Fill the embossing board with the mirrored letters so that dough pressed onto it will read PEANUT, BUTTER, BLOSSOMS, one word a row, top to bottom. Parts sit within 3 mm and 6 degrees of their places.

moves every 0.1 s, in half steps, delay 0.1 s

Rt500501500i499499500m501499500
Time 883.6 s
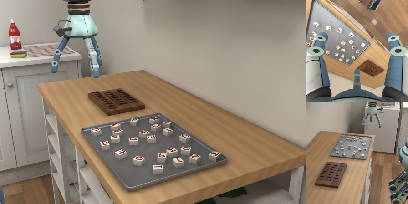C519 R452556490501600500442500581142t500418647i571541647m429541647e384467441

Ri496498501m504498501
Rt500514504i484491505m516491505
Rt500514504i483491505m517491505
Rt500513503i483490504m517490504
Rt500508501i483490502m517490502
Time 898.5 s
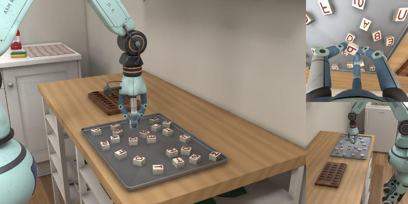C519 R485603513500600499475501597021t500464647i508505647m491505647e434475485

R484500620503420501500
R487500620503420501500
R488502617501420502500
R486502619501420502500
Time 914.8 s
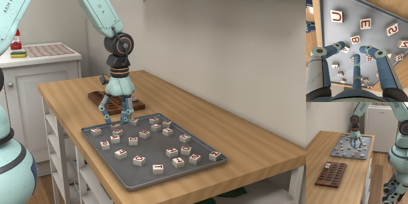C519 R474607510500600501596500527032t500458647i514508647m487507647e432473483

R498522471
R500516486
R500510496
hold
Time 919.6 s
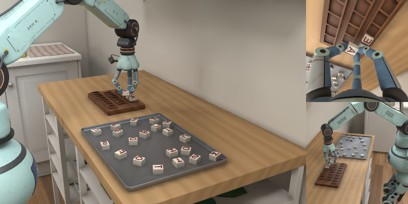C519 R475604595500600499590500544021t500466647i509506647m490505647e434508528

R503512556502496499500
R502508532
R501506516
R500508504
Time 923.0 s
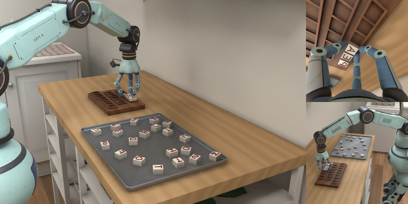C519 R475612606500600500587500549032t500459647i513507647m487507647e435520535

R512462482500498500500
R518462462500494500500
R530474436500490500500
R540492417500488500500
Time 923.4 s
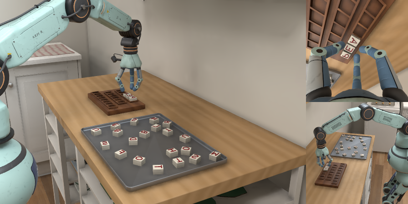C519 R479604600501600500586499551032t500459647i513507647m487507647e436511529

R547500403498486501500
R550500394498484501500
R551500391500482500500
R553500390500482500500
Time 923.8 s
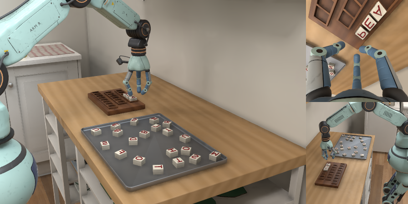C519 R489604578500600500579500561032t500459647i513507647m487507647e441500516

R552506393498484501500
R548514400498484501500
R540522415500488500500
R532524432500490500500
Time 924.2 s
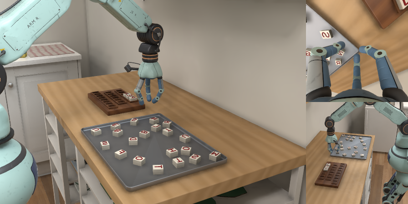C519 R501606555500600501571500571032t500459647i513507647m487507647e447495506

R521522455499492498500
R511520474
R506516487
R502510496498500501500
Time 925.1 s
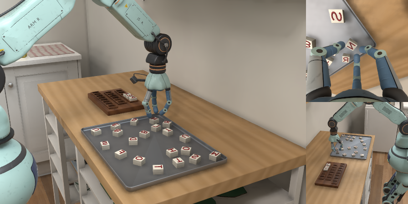C519 R505611546500600500568500574032t500459647i513507647m487507647e450497504

R500504500500506500500
R501506497500512500500
R502508496500512500500
R501510497500510500500
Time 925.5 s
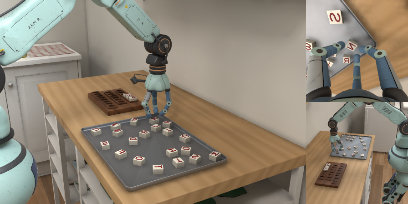C519 R505612546500600500572500570032t500459647i513507647m487507647e450497504

R499516498
R500520500
R500518500
R500512500
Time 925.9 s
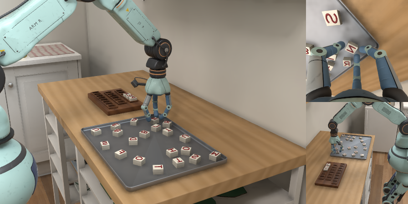C519 R505616545500600500574500567032t500459647i513507647m487507647e451499504

R500506500
hold
hold
Rt500506500i497499500m503499500
hold
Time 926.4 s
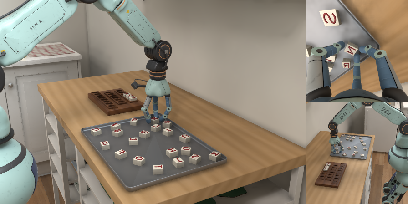C519 R505617545500600500574500567031t500459647i513507647m487507647e451500505

Rt500506500i497499500
Ri497498500m503498500
Rt500504500m503498499
Rt500505500i496497499m504497499
Rt500506499i495496498m505496498
Rt500507498i496496497m505496497
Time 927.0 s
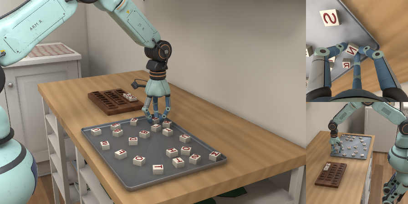C519 R505617545500600500574500567022t500465647i510506648m490506647e451500505

Rt500506498m504496497
Ri499495498m502496498
Rm501495498
hold
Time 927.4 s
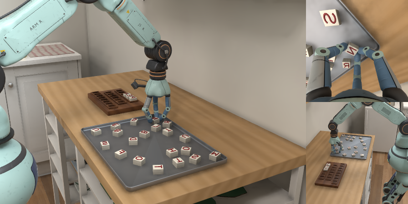C519 R505617545500600500574500567020t500465647i509505647m492506647e451500505

R500498500
R500486500
R499470503500502500500
R490458521
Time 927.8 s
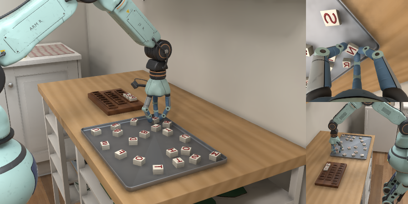C519 R505615546500600500574500567020t500465647i509505647m492505646e450498504

R478452543500504500500
R466456569500508500500
R455464593500508500500
R448480607500510500500
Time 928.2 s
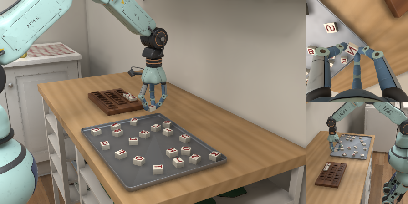C519 R499605557500600500577500564020t500465647i509505647m492505646e444496509

R443494618500512500500
R440500624500512500500
R440502624500512500500
R442504621500510500500
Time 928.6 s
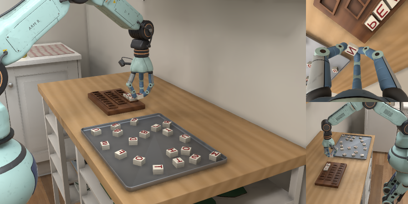C519 R486604583500600499582500557020t500465647i509505647m492505646e438505523

R443506615503510501500
R451510598503510501500
R463514576502508499500
R476512551
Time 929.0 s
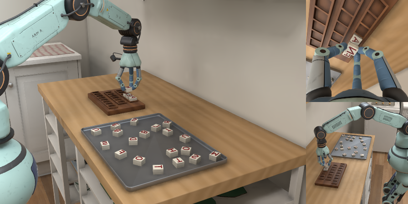C519 R476605605500600499586500551020t500465647i509505647m492505646e434516533

R485508531
R494506513501502502500
R499506506
R500506500
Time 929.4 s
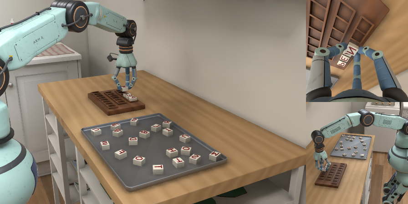C519 R472607613500600500587500549020t500465647i509505647m492505646e433524537

hold
hold
hold
hold
R503506501
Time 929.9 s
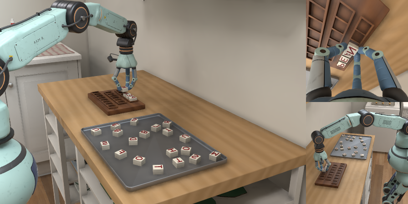C519 R472608613500600500587500549020t500465647i509505647m492505646e433525538

R503514501500502500500
R503516501
R502514499
R500512500
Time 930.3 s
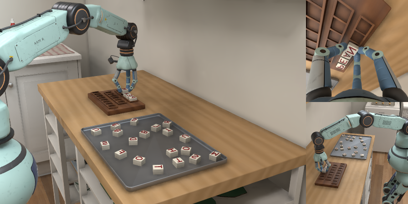C519 R472610613500600500588500548020t500465647i509505647m492505646e433526538

R500508500
R500504500
hold
R500502500
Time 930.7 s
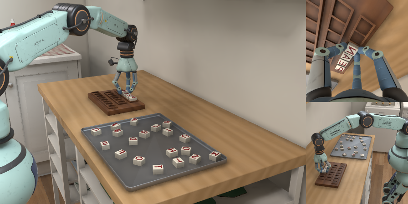C519 R472612613500600500588500548020t500465647i509505647m492505646e433527538

hold
Rt500494500i503501500m497501500
hold
Rt500494500m497502500
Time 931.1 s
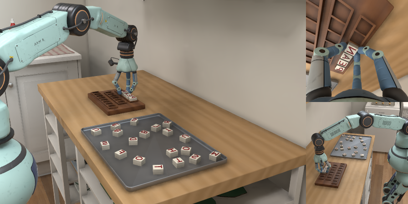C519 R472612613500600500588500548023t500462647i509505646m491505646e433527538

Rt500494500i503502500m498502500
Rt500498500m497502500
Rt500501499
hold
Rt500502500
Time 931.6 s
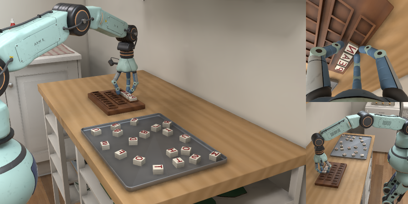C519 R472612613500600500588500548032t500457646i513507647m487507646e433527538

Ri500501500
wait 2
R503486501
R504470500
R511462481500506500500
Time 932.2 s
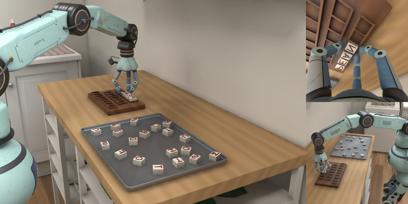C519 R472610613500600500588500548032t500459647i513508647m487508646e433527538

R522462460500514500500
R534476435500522500500
R543492415500530500500
R550500401500534500500
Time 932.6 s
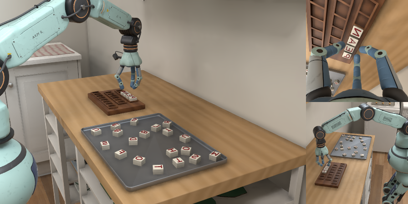C519 R480604600500600501594500533032t500459647i513508647m487508646e436512529

R555500390498538501500
R556498388498538501500
R559500385499538498500
R557500389499538498500
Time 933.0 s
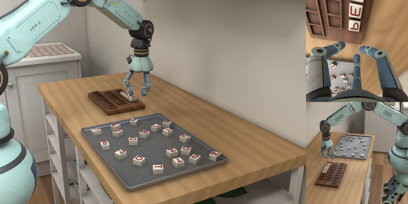C519 R491604578500600501600500508032t500459647i513508647m487508646e441503519

R558500387498540501500
R557500389498540501500
R559500388497538499500
R559500388499538498500
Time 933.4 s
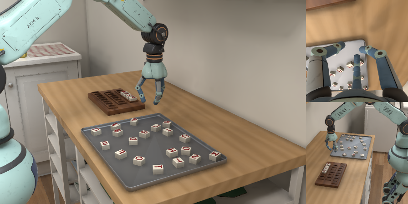C519 R504604553500600501598500478032t500459647i513508647m487508646e446496507

R558500387500538500500
R558500387498538501500
R557500389497538499500
R557506392499538498500
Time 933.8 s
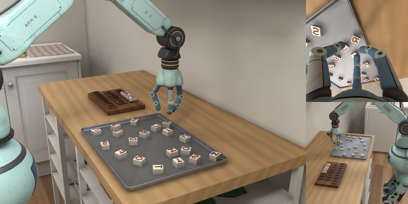C519 R519604525500600501585501447032t500459647i513508647m487508646e454493492

R553512397499536498500
R547520410497530499500
R537526431498524501500
R523526454500516500500
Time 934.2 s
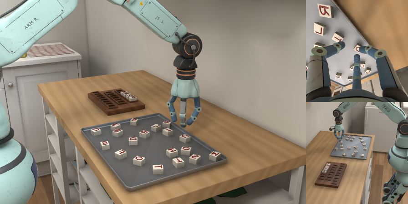C519 R529608505499600500570501429032t500459647i513508647m487508646e460497483

R513520472499510498500
R507514488
R503510498
hold
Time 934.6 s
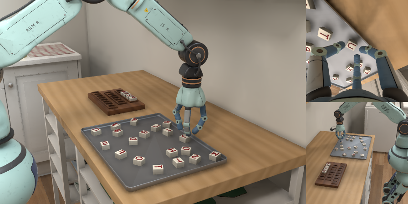C519 R531611501500600500567500426032t500459647i513508647m487508646e462499482

hold
hold
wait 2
R496510498500502500500
R493518497500506500500
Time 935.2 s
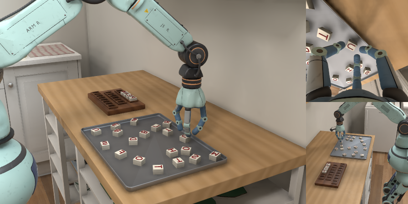C519 R531612501500600500567500425032t500459647i513508647m487508646e462499482

R495522496
R499520498
R500516500
R500510500
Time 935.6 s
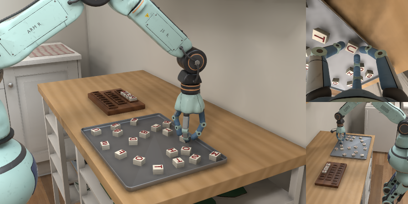C519 R530616501500600500565500424032t500459647i513508647m487508646e463501482

hold
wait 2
Rt500506500i498498500m503499500
hold
Rt500506500i497498500m503499500
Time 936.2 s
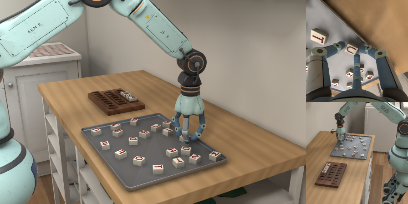C519 R530617501500600500565500424030t500460647i513507647m487507646e464501482

Ri497499500m502498500
Rt500504500m502498500
Rt500505499i497498500
Rt500506499m502497500
Rt500506498i498497499
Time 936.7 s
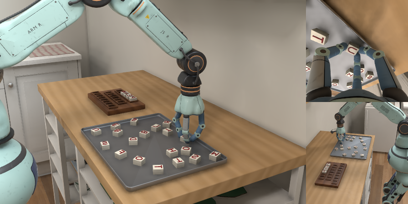C519 R530617501500600500565500424023t500466647i510507648m490507647e464501482

Ri497495498
Rt500505498i496494497m502495499
Rm503494498
hold
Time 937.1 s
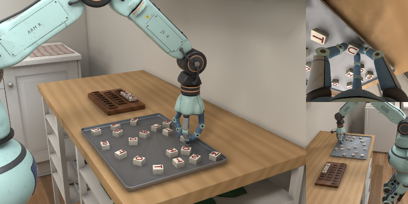C519 R530617501500600500565500424022t500466647i509506647m490506648e464501482

R500498500
R500486500
R498472504500498500500
R490458521500494500500
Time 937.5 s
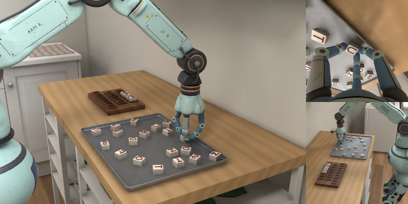C519 R530615501500600500565500424022t500465647i509505647m490505648e462499482

R478452543500486500500
R465456568500478500500
R455466589500472500500
R447480606501466502500
